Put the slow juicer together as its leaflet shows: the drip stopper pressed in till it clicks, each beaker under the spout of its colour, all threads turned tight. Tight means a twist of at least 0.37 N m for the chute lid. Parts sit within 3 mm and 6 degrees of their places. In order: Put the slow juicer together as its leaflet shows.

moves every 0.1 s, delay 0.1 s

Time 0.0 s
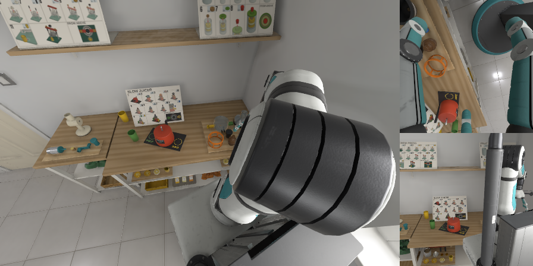C552 R566629353500600500411500454158t500410647i585472647m553573647r447573647l415472647e524534267

hold
R499502504502503499500t500504500i496501500m498497500r502497500l504501500
R498505509505507498500t500505500i495502500m497496500r503496500l505502500
R496511516509512497500m497496500r503496500
R494516524514518497500t500503500i496501500m498497500r502497500l504501500
R493519530518522498500t500503500m498498500
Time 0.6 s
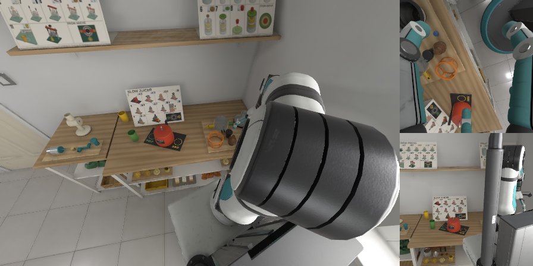C552 R565633359504599510406507468153t500415647i580474647m549568647r451568647l420474647e524534266

R492521533521524499500t500508502i487504503m492489503r508489503l513504503
R492523534522524502500t500499500i500500499m500500499r500500499l500500499
R492523535523524505500t500501500i498501500m499498500r502498500l502501500
R492523535523523507500t500512501i484505501m490486501r510487501l516505501
R491524535523522509500t500500499i503499499m502503499r498502499l497499499
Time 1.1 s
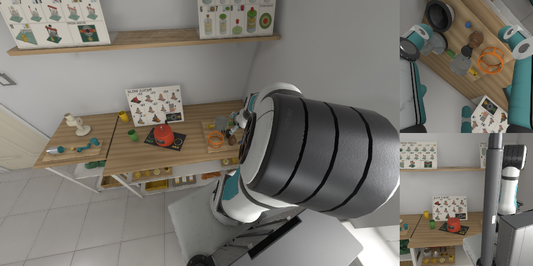C552 R561645378513589543401506516142t500420648i574476648m546563648r454563648l426476648e527533269

R493522532520520510500
R495519527516516510500r493509498
R495517525514513510500m503504499
R493519527510515513500t500499500
R492524534503518518500
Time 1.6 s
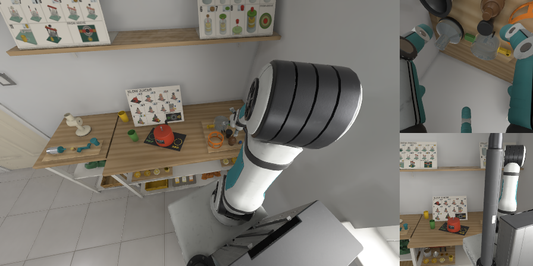C552 R557656395515576564413479545147t500419647i577475647m548566647r452566647l423475647e532533286

R493527538496519520500
R493525536492518519500
R492521532490517517500
R491521532488519516500
R491523536487522515500
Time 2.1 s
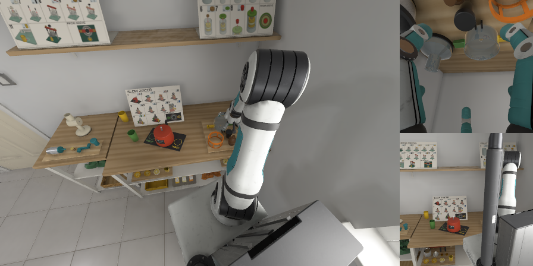C552 R553669413508586550446462575148t500418647i577475647m548566647r452566647l423475647e536539312

R491525538485524514500
R492525538484525513500
R492524536485525511500
R492522535485524508500
R493520531486522506500
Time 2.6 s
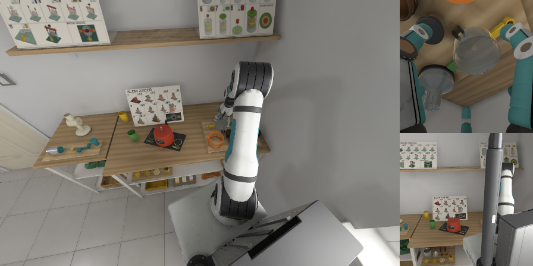C552 R547684433503598519495481598148t500418647i577475647m548567647r452566647l423475647e537556339

R494517527488519504500
R495512520491514502500
R496508513495509501500
R498503506498505501500
hold
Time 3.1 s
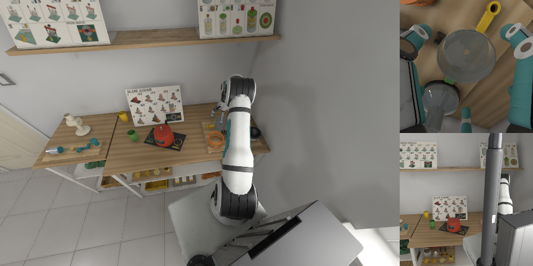C552 R544692444500600500523500597148t500418647i577475647m548567647r452566647l423475647e537577355

hold
hold
hold
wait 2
R500498498
hold
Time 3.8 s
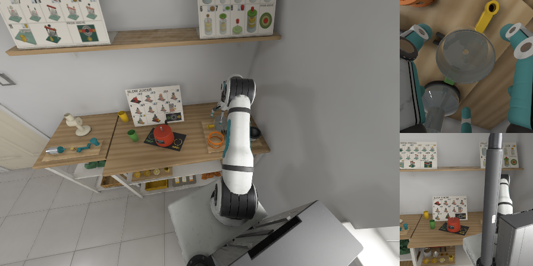C552 R544692444500600500524500597148t500418647i577475647m548567647r452566647l423475647e537578356

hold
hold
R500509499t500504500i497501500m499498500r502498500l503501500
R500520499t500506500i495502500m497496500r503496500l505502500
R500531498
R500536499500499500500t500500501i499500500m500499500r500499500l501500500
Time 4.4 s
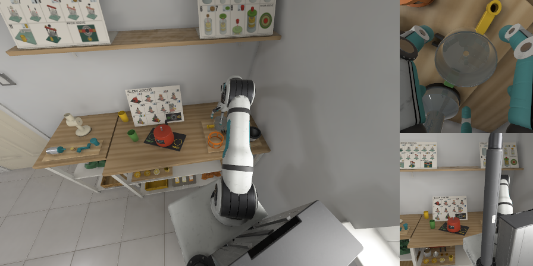C552 R545696444500600500524500597142t500422647i575476647m547564647r454564647l425476647e537580357

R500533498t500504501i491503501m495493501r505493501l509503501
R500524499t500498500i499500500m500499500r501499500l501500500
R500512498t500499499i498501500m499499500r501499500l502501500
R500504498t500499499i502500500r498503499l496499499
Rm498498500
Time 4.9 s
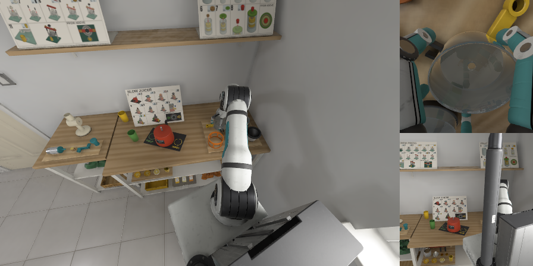C552 R544711444500600500523500597137t500423647i571477647m546563646r456560647l430477647e538589361

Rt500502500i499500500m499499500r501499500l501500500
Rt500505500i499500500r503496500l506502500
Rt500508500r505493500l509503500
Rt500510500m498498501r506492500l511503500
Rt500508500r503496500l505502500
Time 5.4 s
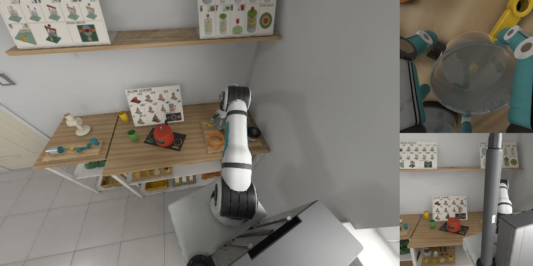C552 R544711444500600500523500597133t500428647i573477646m548565646r458557647l434478646e538589361

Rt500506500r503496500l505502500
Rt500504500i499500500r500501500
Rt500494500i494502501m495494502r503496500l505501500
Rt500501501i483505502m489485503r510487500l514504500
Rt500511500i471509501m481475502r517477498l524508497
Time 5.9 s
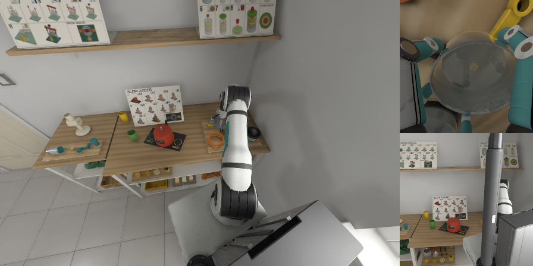C552 R544711444500600500523500597124t500436647i572476646m547564646r461554647l442481646e538589361

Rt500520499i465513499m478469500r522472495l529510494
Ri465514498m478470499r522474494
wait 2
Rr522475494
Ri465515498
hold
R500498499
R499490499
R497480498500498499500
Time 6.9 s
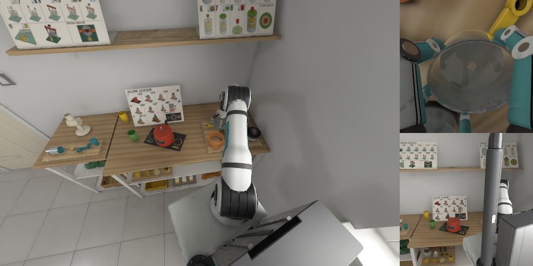C552 R544711444500600500523500597117t500438647i569475647m544560647r461549647l447481647e538589361

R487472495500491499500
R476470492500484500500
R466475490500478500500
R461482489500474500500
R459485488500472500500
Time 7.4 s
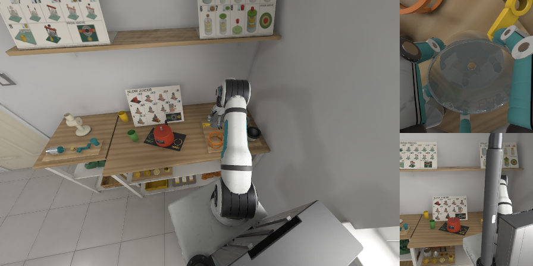C552 R535699441500600500501500600117t500438647i569475647m544560647r461549647l447481647e532579357

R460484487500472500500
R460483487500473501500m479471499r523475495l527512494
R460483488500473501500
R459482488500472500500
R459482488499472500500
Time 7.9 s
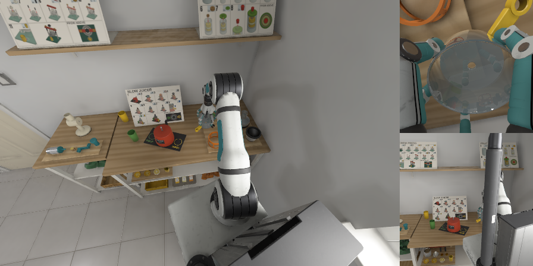C552 R513691434500600501450499587117t500438647i569475647m544560647r461549647l447482647e522570351

R460482488499473500500
R460482487500473500500
R460481487500472501500
R460480488500473501500
R460481488500473500500
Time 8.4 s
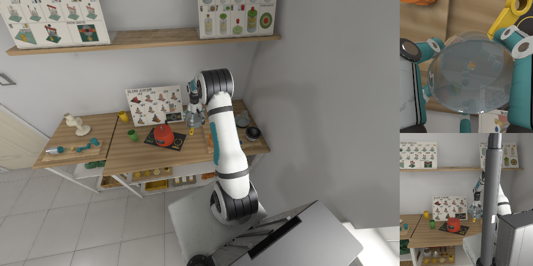C552 R490682428500600500413500549117t500438647i569475647m544560647r461549647l447482647e513564344

R460482488500472500500
R461483488499472500500
R461483488499473501500
R460485488500473501500
R460486488500473501500
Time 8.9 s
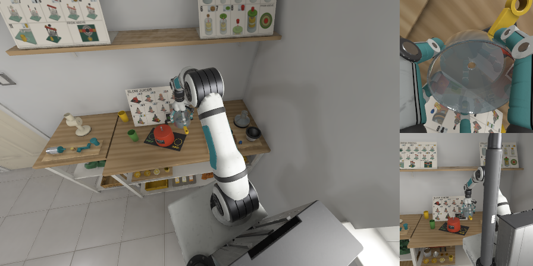C552 R468673421500600500400500497117t500438647i569475647m544560647r461549647l447482647e504562339

R461488488500473500500
R461490488500473500500
R461493488500472500500
R461495488500473501500i466516498r524476494l526512493
R465499489500476501500
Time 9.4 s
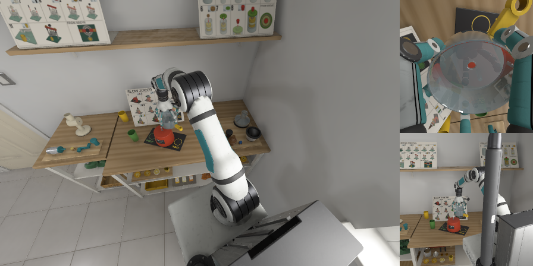C552 R446668415501600500415501447117t500438647i569475647m544560647r461549647l447482647e495563336

R470504491500479500500
R482512494500486500500
R492515497500494501500
R499510499500498501500
hold
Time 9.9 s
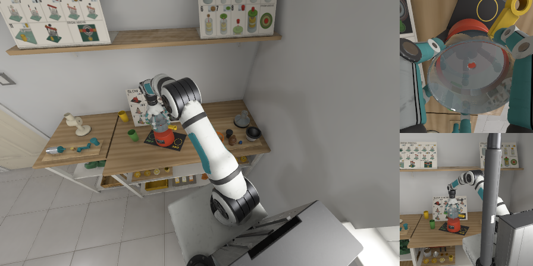C552 R432672411501600500437500423117t500438647i569475647m544560647r461550647l447482646e488568336

hold
hold
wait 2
R502498500
R503498500
hold
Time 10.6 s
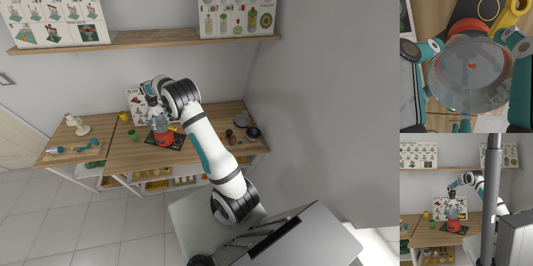C552 R432673411500600500437500422117t500438647i569475647m544560647r461550647l447482646e488569336

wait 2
R501499500i466517498
R502500500
R502501500
R501502500
R501503499
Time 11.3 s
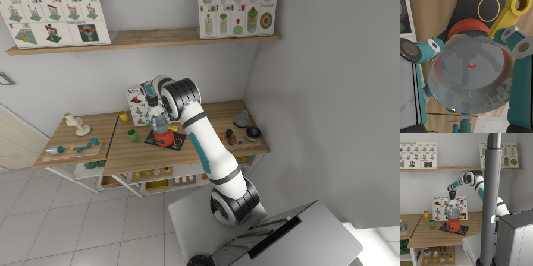C552 R432674411500600500437500422117t500438647i569475647m544560647r461550647l447482646e488569336

R501504499
R501503499
R502503500
R502503500
R502504499
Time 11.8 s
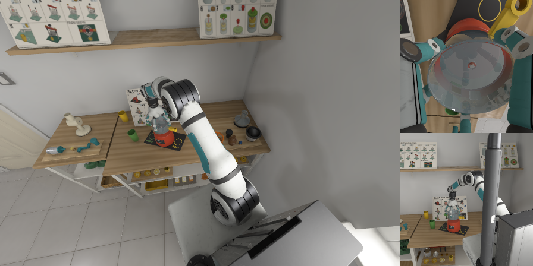C552 R432677411500600500437500422117t500438647i569475647m544560647r461550647l447482646e488570337

R501503499
R501503499
R501503500
R501504500
R502504499499500500500
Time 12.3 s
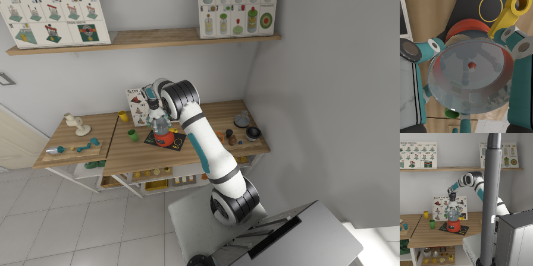C552 R432680411500600500437500422117t500438647i569475647m544560647r461550647l447482646e487571338

R502504499
R502503500
R502503500t500515499i466518498l526512494
R502503499
R502504499
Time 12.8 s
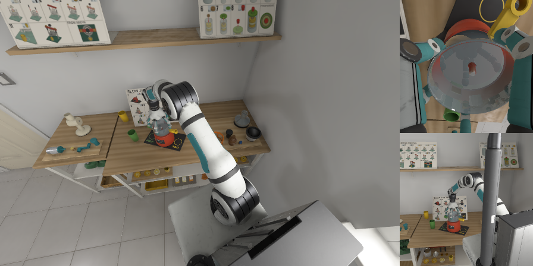C552 R432683411500600499437500422117t500438647i569475647m544560647r461550647l447482646e487573339

R502504499
R502504499
R502503499
R502503499
R502503500
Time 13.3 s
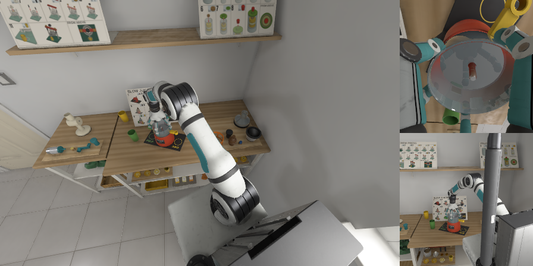C552 R432686411500600499437500422117t500438647i569475647m544560647r461550647l447482647e486574339

hold
R501498500
hold
hold
R502498499
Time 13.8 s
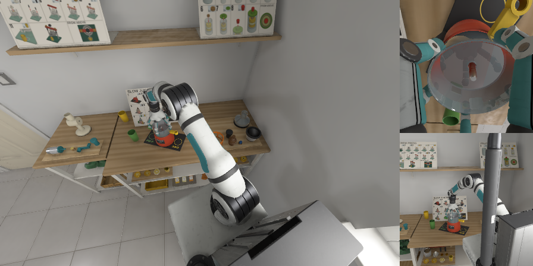C552 R432686411500600499437500422117t500438647i570475647m544561647r461550647l447482646e486575340

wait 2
R502500499t500508500i481510501m488484502r513485499l515506498
Rt500501500i498501500m499498500r501499500l501501500
Rt500499500i501500500m500501500r500501500l499500500
hold
Rt500499500i501500500m500500501r501500500
Rt500499500r500500501l499500500
Rt500495500i504499500m503503500r498503500l496499500
R501497499t500489500i508499500m505506500r495510500l489496500
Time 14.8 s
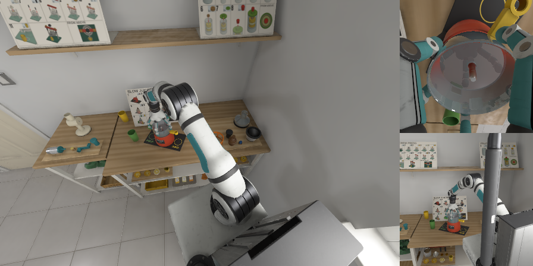C552 R432686411500600499437500422123t500435647i572474647m546563648r459553647l444482647e486574339

R501488500m504506499l486496499
R502478500501500501500t500494499i504501500m502503499r497506500l487496500
R507471499503501502500i500501500m500500499
R514470497505502504500i498501500m499499500
R525478496509504506500t500499500i497501500m499499500r501500500
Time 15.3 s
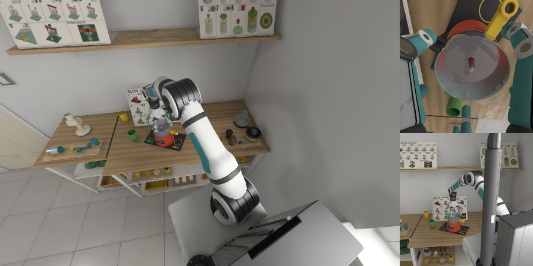C552 R434676411498600502436501423141t500425647i579474647m550568647r455562647l428477647e488569337

R534488495512506509500m498498500
R541493494515507511500i498501500m498498500
R546494493517507511500i498501500m498498500
R550495492519508511500i497501500m499498500
R554497492521510512500i497501500m499498500
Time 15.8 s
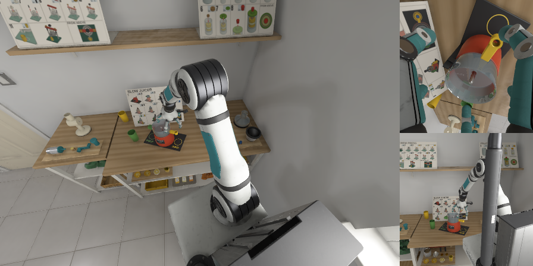C552 R454671409482594530427507432139t500424647i575475647m547565647r455562647l428476647e504549324

R559499491522511511500m499498500
R561503491520511509500m498498500
R559513492511510505500m498498500
R558522495501510500500
R556524496489511495500
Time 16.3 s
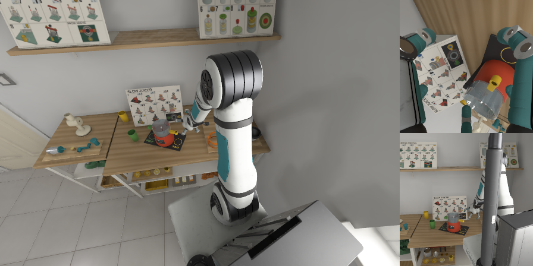C552 R484674406477577560414513451137t500424647i573476647m545562647r455562647l428476647e517541315

R555521496481511493500
R547515496481509494500
R538511497483506496500
R535509498484506497500
R536509498483507497500
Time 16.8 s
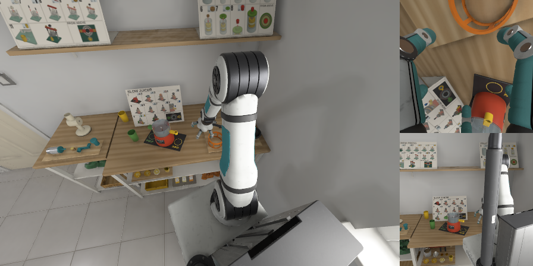C552 R509684404493593537408508462136t500424647i573476647m545562647r455562647l428476647e523543321

R543512497479508497500
R544512497478508498500
R535510497482506499500
R522506498488504499500
R510502498
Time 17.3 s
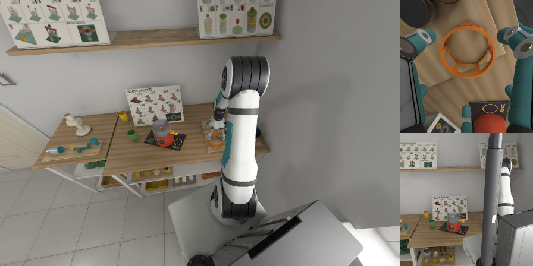C552 R530690401499600503404500473136t500424647i573476647m545562647r455562647l428476647e530550331

hold
hold
hold
hold
hold
R499500499
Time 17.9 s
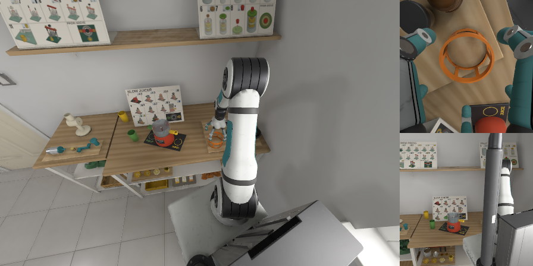C552 R531690401500600501403500474136t500424647i573476647m545562647r455562647l428476647e531551333

hold
hold
hold
R500507500t500502500i498501500m499498500r501499500l502501500
R500517500499500500500t500504500i495502500m497496500r502497500l504502500
R500523499t500504500l504502500
